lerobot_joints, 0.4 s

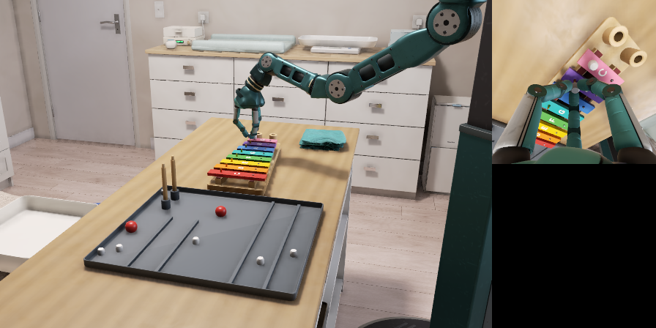R joints -21 49 56 21 -72 147, 626 254 868, -1 -1 -100, -59 -81 1, 10, tips 0 -12 152, 13 7 152, -12 7 152. Torso joints 625. Base. Camera -761 1054 1366, 81 -46 -35, -49 -87 0
{"j1.pos": -21.4, "j2.pos": 49.3, "j3.pos": 56.3, "j4.pos": 21.1, "j5.pos": -71.9, "j6.pos": 147.1, "grip.pos": 7, "thumb_x.pos": 0.0, "thumb_y.pos": -11.7, "thumb_z.pos": 152.0, "index_x.pos": 12.9, "index_y.pos": 7.5, "index_z.pos": 151.9, "middle_x.pos": -12.1, "middle_y.pos": 7.0, "middle_z.pos": 152.4, "t1.pos": 624.8, "forward.pos": 0.0, "left.pos": 0.0, "turn_left.pos": 0.0}

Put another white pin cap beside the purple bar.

{"j1.pos": -21.4, "j2.pos": 49.0, "j3.pos": 56.1, "j4.pos": 21.2, "j5.pos": -71.4, "j6.pos": 146.8, "grip.pos": 0, "thumb_x.pos": 0.0, "thumb_y.pos": -2.9, "thumb_z.pos": 147.4, "index_x.pos": 0.9, "index_y.pos": 1.0, "index_z.pos": 145.2, "middle_x.pos": 0.9, "middle_y.pos": 0.0, "middle_z.pos": 144.5, "t1.pos": 624.8, "forward.pos": 0.0, "left.pos": 0.0, "turn_left.pos": 0.0}
